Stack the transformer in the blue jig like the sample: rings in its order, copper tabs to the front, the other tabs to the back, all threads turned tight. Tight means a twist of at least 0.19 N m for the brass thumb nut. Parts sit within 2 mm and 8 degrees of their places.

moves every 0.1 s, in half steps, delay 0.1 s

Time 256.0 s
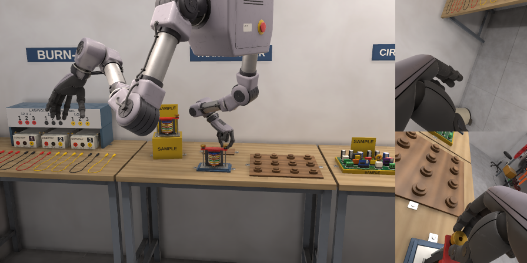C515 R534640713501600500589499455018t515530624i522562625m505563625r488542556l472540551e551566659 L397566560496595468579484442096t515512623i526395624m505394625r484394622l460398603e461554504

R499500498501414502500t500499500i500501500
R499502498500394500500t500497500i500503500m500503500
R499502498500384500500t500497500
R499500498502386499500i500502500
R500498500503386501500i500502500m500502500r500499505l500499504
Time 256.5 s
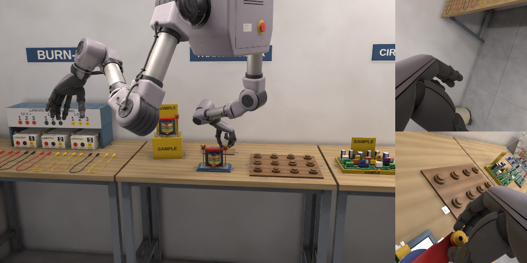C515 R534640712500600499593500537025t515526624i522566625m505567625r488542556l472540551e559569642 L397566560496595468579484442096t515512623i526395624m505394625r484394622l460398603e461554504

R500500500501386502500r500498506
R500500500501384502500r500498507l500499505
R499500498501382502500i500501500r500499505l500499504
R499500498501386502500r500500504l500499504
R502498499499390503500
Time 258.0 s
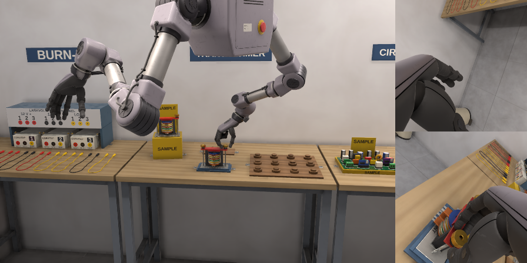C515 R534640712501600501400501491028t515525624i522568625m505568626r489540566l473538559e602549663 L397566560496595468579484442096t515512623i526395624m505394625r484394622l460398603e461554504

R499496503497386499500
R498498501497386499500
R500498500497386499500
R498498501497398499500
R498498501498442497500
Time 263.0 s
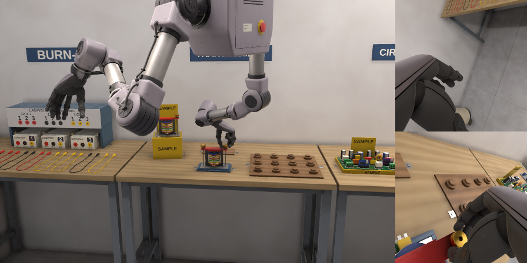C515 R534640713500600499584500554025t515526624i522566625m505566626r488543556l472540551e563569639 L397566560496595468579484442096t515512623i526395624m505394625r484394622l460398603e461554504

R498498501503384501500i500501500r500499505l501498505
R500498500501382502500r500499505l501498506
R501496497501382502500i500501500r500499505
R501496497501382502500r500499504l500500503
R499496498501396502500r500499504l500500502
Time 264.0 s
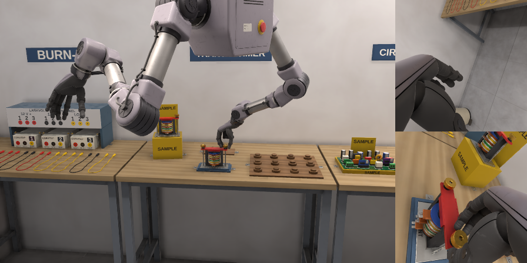C515 R534640712501600499424501565028t515525624i522568625m505568626r489540566l473538559e602555645 L397566560496595468579484442096t515512623i526395624m505394625r484394622l460398603e461554504

R498498501500410500500
R498496501499408503500
R500496500498400501500
R498496501498388501500
R498498501498384501500
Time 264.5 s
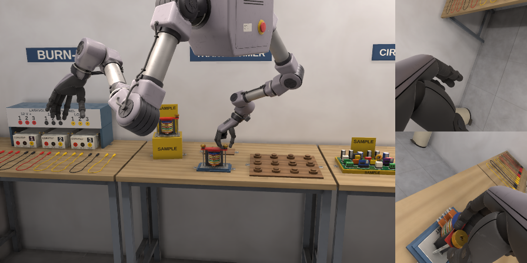C515 R534640712501600500401501486028t515525624i522568625m505568626r489540566l473538559e599550666 L397566560496595468579484442096t515512623i526395624m505394625r484394622l460398603e461554504

R501498502498382501500
R501500502500382500500
R498500501500392500500
R498498501499434498500
R500498500499476498500
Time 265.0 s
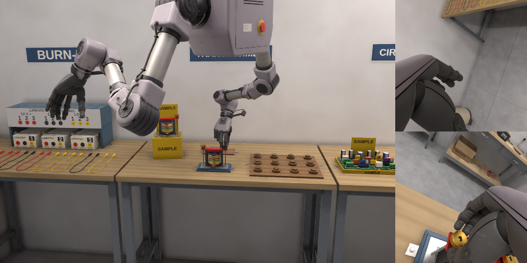C515 R534640712499600501465501406028t515525624i522568625m505568626r489540566l473538559e573557674 L397566560496595468579484442096t515512623i526395624m505394625r484394622l460398603e461554504

hold
R500502500
hold
Rt500501500m500498499
R500500500500504500500t500505500i500496500m500494499
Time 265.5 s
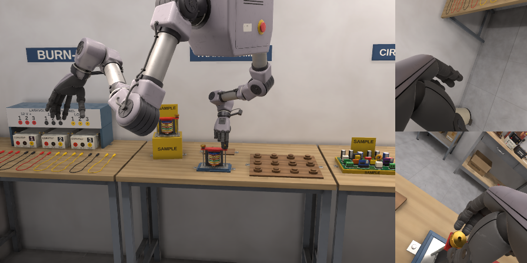C515 R534640712500600500483500401028t515525624i522568625m505568626r489540566l473538559e570558674 L397566560496595468579484442096t515512623i526395624m505394625r484394622l460398603e461554504

R500500500500514500500i499493500m500495500
R500500500502536499500t500504500i500496500m500496500
R499500498500558500500t500499500i500496500m500496500
R502500499500584500500t501504499i500499500m500499500
R500500500500604500500t502512497i500497499m500497498r500500497l500500498
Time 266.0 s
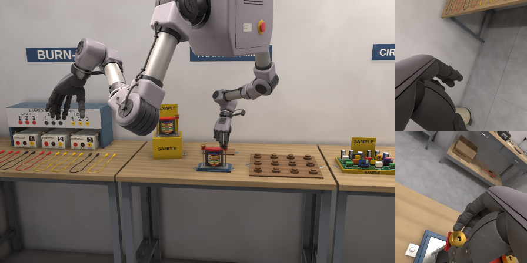C515 R534640712501600500459501409020t514527625i522563625m505562625r489540566l473538559e577557674 L397566560496595468579484442096t515512623i526395624m505394625r484394622l460398603e461554504

R500500500501612502500t502518495i500494498m500494497
R500500500502614503500m500492496r500500497l500500497
R499500498502608503500i499492498m500491497r500500497
R497500499501602502500l500500498
R497500499501594502500r500500497l500500498
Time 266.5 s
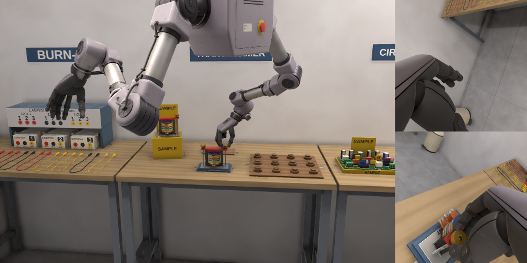C515 R534640712502600500401501486016t515531624i522563625m505563625r489540562l473538556e601549665 L397566560496595468579484442096t515512623i526395624m505394625r484394622l460398603e461554504

R497500499504588502500r500500497l500500498
R498500501503586501500
R498498501503584501500r500501497l500501498
R498500501503586501500
R498500501503586501500
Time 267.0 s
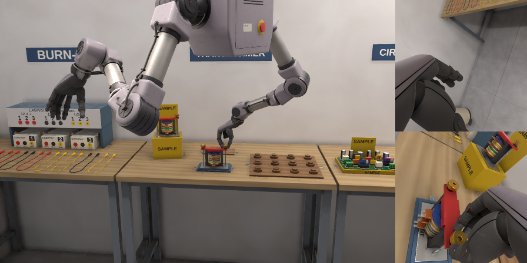C515 R534640712501600499424501565016t515531624i522562625m505562625r488541558l473538553e601555644 L397566560496595468579484442096t515512623i526395624m505394625r484394622l460398603e461554504

R498500501502598499500r500501499l500501499
R498500501502608499500
R498500501502610499500
R499500503502614499500
R499500503501614497500
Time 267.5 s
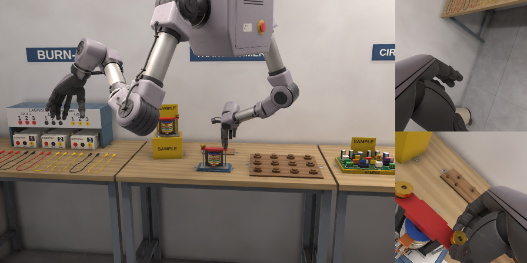C515 R534640712499600499507501600016t515531624i522562625m505562625r488542556l472539552e585564631 L397566560496595468579484442096t515512623i526395624m505394625r484394622l460398603e461554504

R499500503501614497500
R501500502501616497500
R501500502499616498500
R500500500499614498500
R500500500499612498500
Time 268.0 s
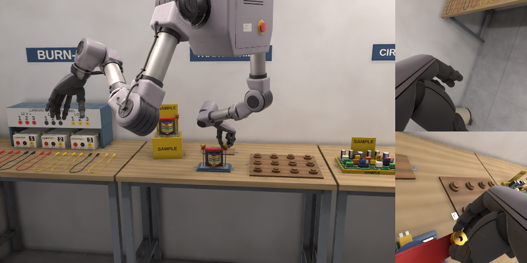C515 R534640713499600501592500540016t514530624i522562625m505562625r488542556l472539552e560569641 L397566560496595468579484442096t515512623i526395624m505394625r484394622l460398603e461554504

R500500500497614499500
R500500500497606499500
R500498500497564499500
hold
hold
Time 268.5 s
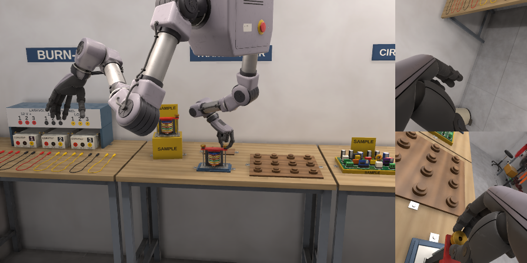C515 R534640713501600501588500452016t514531624i522562625m505562625r488542556l472539552e551566659 L397566560496595468579484442096t515512623i526395624m505394625r484394622l460398603e461554504

hold
R500500500498494501500t502511497i500495498m500494497l500501499
R500500500500484500500t501503499i500498499m500498499l500500499
R500500500500466500500t500499500i500501500m500501500l500499500
R500500500500444500500l500499501
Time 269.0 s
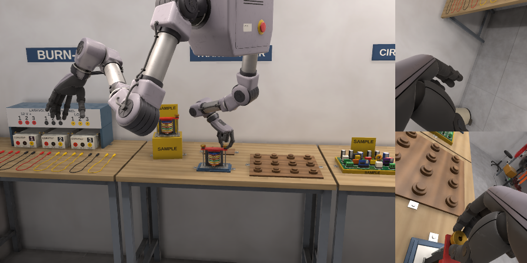C515 R534640712500600500590500456017t515530624i522562625m505563625r488542556l472540551e551566659 L397566560496595468579484442096t515512623i526395624m505394625r484394622l460398603e461554504

R498500501500416500500t499500500i500501500m500501500
R499500498500394500500t499499500i500501500m500501500
R498500497500386500500t499497500i500503500m500503500
R499500498502386499500t500496500i500504500m500504500
R499500498502386499500t500498500r500500501l500500501
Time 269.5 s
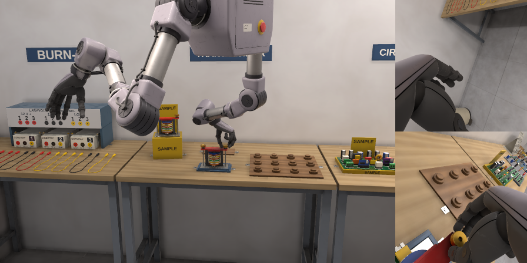C515 R534640713500600499597500525021t514528624i522564625m505565626r488542556l473539552e559569642 L397566560496595468579484442096t515512623i526395624m505394625r484394622l460398603e461554504

R499500498501384502500r500499505l500499504
R499500498501384502500r500498506l500499505
R500500500501384502500t501500500r500498506l500499505
R501500497499386503500r500499505
R502500499499390503500l500500502
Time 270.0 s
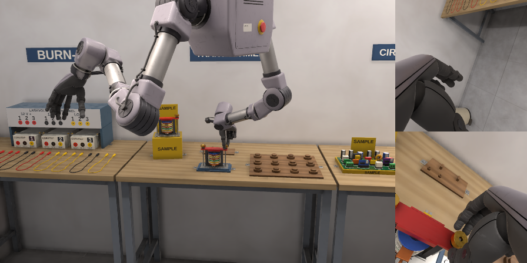C515 R533640712502600500512500599028t514525624i522568625m505568626r489540562l473538557e582565631 L397566560496595468579484442096t515512623i526395624m505394625r484394622l460398603e461554504

R500498500499400503500r500500502
R500498500499410503500r500500501l500500501
R500498500499414503500
R500498500499416503500
R503500501498416501500
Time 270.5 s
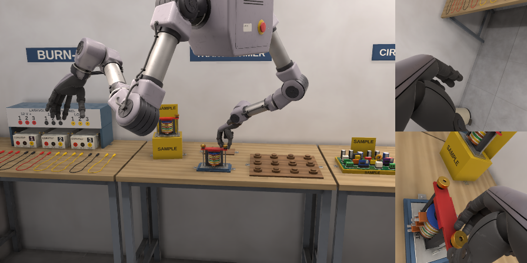C515 R533640712501600500428501569028t515525624i522568625m505568626r489540566l473538559e600556641 L397566560496595468579484442096t515512623i526395624m505394625r484394622l460398603e461554504

R502500499497416499500
R500498500498412501500
R498496501497410502500
R498496501496400501500
R498496501497390499500
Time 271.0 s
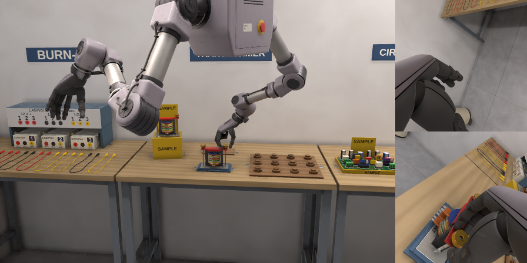C515 R534641712501600501400501495028t515525624i522568625m505568626r489540566l473538559e602550663 L397566560496595468579484442096t515512623i526395624m505394625r484394622l460398603e461554504

R498498501498386501500
R498498501496386501500
R498498501496384498500
R498496501496394498500
R499498498496430498500
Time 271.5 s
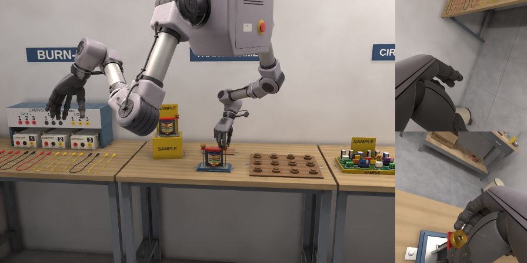C515 R534640712500600501455501411028t515525624i522568625m505568626r489540566l473538559e579556674 L397566560496595468579484442096t515512623i526395624m505394625r484394622l460398603e461554504

hold
hold
hold
R497498499500506500500t500501500i500498500m500498500
R500498500500514500500t500505500i500495500m500494500
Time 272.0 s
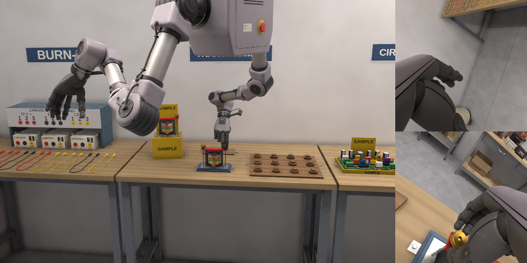C515 R534640712500600500484500401028t515525624i522568625m505568626r489540566l473538559e569558674 L397566560496595468579484442096t515512623i526395624m505394625r484394622l460398603e461554504

R502500499500534500500
R499500498500558500500t500504500i500495500m500494500
R502500499500584500500t499500500m500498500
R502500499501604502500t501506498i500497499m500497498
R500500500501614502500t502513496i500494498m500495497r500500497l500500497
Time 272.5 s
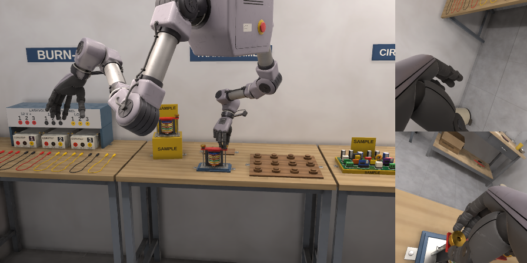C515 R534640712501600500444501417019t514528625i522563626m505562626r489540566l473538559e581555673 L397566560496595468579484442096t515512623i526395624m505394625r484394622l460398603e461554504

R499500498501614502500t503518494i499493497m500492496
R499500498501608502500t503516496r500500497
R499500498501602502500t502516496i499492498r500500497l500500498
R499498498502594503500l500500498
R499498498502586503500r500500497l500500498
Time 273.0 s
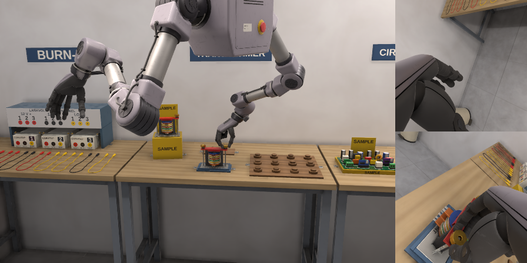C515 R534640712502600499400502505017t515530624i522563625m505561625r489540562l473538556e603550661 L397566560496595468579484442096t515512623i526395624m505394625r484394622l460398603e461554504

R497500499501584502500t503515495i499491497m500492497r500501497l500501498
R497500499503584501500
R497500499503584501500r500501498l500501498
R497500499502588499500
R497500499502596499500
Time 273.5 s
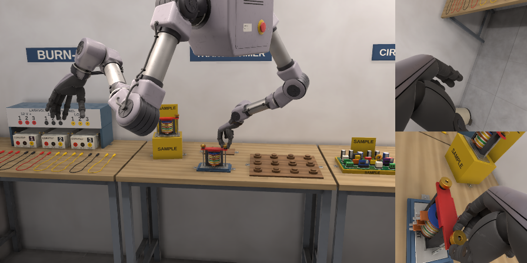C515 R534640712500600499435501576016t515530624i522563625m505561625r488541558l473539553e599557640 L397566560496595468579484442096t515512623i526395624m505394625r484394622l460398603e461554504

R496500501503606498500r500501499l500501499
R497500502503612498500
R498500501503614501500
R498498501502618499500
R497498502501614497500
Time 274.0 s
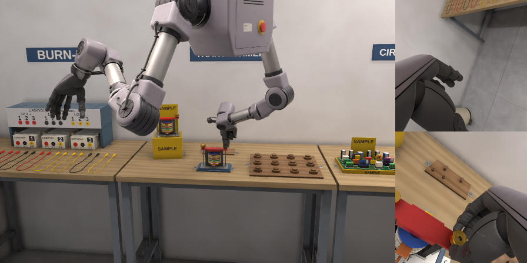C515 R534640712499600500529501596016t515530624i522562625m505561625r488542556l472540551e580566631 L397566560496595468579484442096t515512623i526395624m505394625r484394622l460398603e461554504

R497500502501614497500
R499498503500616500500
R499498503500614500500
R499500503499614498500
R501498502498614497500
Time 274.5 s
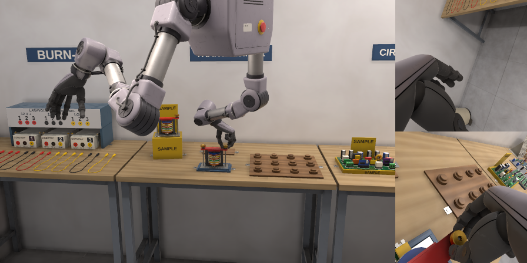C515 R534640712499600501598501520016t515530624i522562625m505561625r488542556l472540551e557569645 L397566560496595468579484442096t515512623i526395624m505394625r484394622l460398603e461554504

R500498500499606498500
R500498500499562498500
hold
hold
Rt502511497i499494498m500496499r500501499
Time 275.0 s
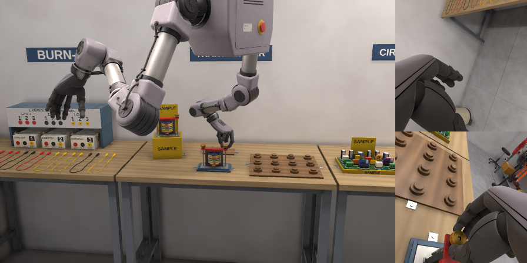C515 R534640712500600501587500452016t515530624i522562625m505561625r488542556l472540551e551566659 L397566560496595468579484442096t515512623i526395624m505394625r484394622l460398603e461554504

hold
Rt502508498i500496499m500497499
R501498502500494500500t500502499i500498499m500499499r500499501
R501498502500484500500t499500500i500500499m500500499
R501500502500462500500t500499500i500501500
R498500501500440500500m500501500
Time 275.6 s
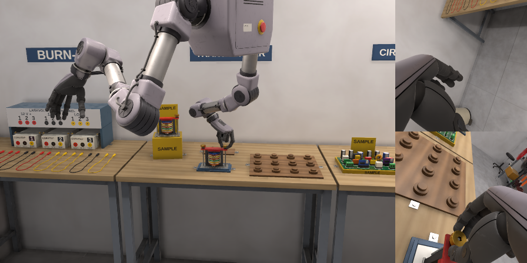C515 R534640712500600500590500457019t515529624i522563625m505562625r488542556l472540551e551566658 L397566560496595468579484442096t515512623i526395624m505394625r484394622l460398603e461554504

R497500499500418500500t500499500i500501500m500501500
R498500501500400500500t500497500i500503500m500503500
R497500499500392500500m500503500
R499500498500390500500m500502500
R499502498501390502500i500501500m500503500r500499504l500499504
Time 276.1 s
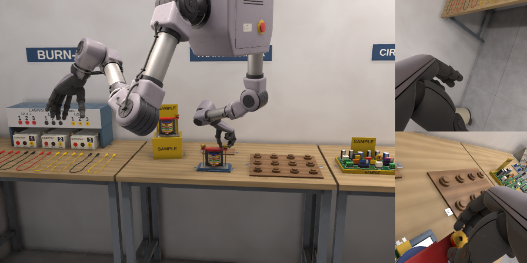C515 R533640713500600499590500544026t515525624i522567625m505566625r488542557l472540551e558569643 L397566560496595468579484442096t515512623i526395624m505394625r484394622l460398603e461554504

R499502498501392502500i500501500r500499505
R501500497501390502500r500499505l500499505
R502500499501392502500r500499505l500499504
R502500499499392503500r500499504l500499503
R499500498499394503500l500499502
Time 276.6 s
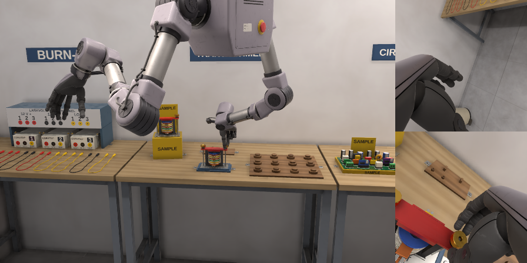C515 R533640712502600500508500600028t515525624i522568625m505568625r489540564l473538558e581565631 L397566560496595468579484442096t515512623i526395624m505394625r484394622l460398603e461554504

R500500500499400503500r500500502
R500500500499408503500r500500501l500500501
R500498500499410503500
R503500501498414501500
R503500501497418502500
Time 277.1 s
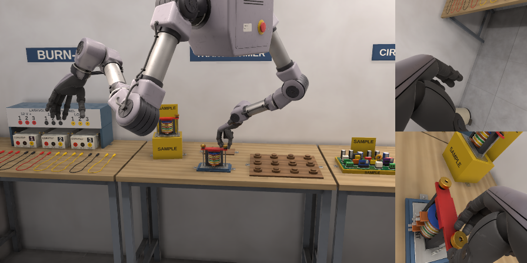C515 R533640712501600501425500567028t515525624i522568625m505568625r489540566l473538559e599557640 L397566560496595468579484442096t515512623i526395624m505394625r484394622l460398603e461554504

R502500499497418502500
R500498500498416501500
R498498501496410501500
R498498501496400501500
R498496501496396501500
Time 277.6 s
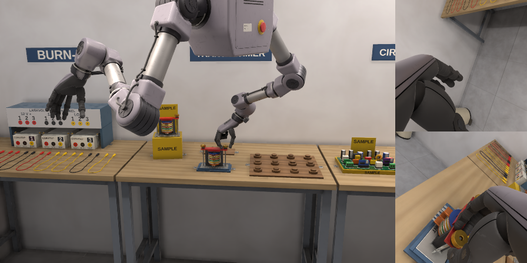C515 R534641712501600502400501491028t515525624i522568625m505568625r489540566l473538559e603550661 L397566560496595468579484442096t515512623i526395624m505394625r484394622l460398603e461554504

R499496498496390501500
R497496499496390501500
R498498501496390498500
R498498501496394498500
R499498498496392498500
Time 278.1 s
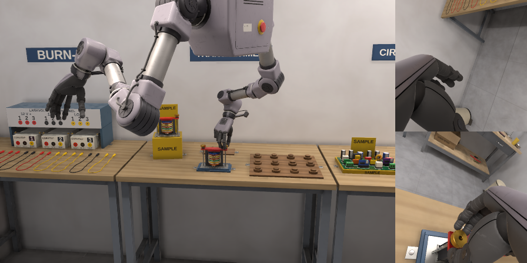C515 R534640712500600502457501410028t515525624i522568625m505568625r489540566l473538559e581555673 L397566560496595468579484442096t515512623i526395624m505394625r484394622l460398603e461554504

R499498498498392497500
R497498499498390497500
R497498499498416497500
R497498499498462497500
R502498499501490497500
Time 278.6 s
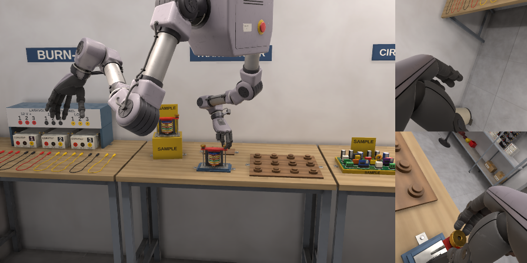C515 R534640712499600500540500408028t515525624i522568625m505568625r489540566l473538559e557562670 L397566560496595468579484442096t515512623i526395624m505394625r484394622l460398603e461554504

hold
hold
Rt500503500i500497500m500497500
Rt500504500i500496500m500495500
Ri500496500
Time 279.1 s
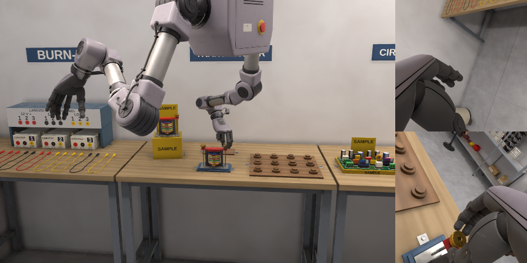C515 R534640712500600500544500410025t515527624i522567625m505567625r489540566l473538559e556562669 L397566560496595468579484442096t515512623i526395624m505394625r484394622l460398603e461554504

Rt500503500i500495500m500495500
Rt500499500i500495500m500495500
Ri500501500m500495500
Rt501507499i500497499m500498499
Rt502521494i499491497m500493496r500500498l500500498
Rt503525492i499488496m500491495r500500497
Ri499488496m500490495r500500497l500500497
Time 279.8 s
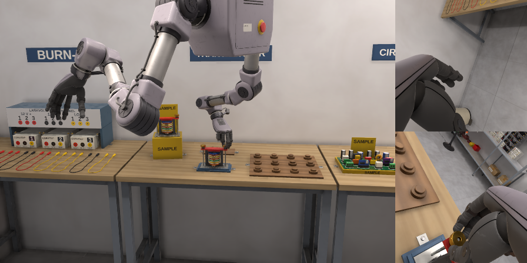C515 R534640712500600500544500410017t515530624i522563625m505561625r489540566l473538559e556562669 L397566560496595468579484442096t515512623i526395624m505394625r484394622l460398603e461554504

R500500500500502500500i499487496m500490495r500500497
R500500500500504500500r500500497l500500498
R500500500500508500500m500490496r500500497l500500498
R500500500500514500500
R500500500500522500500t503523492r500501497l500501498
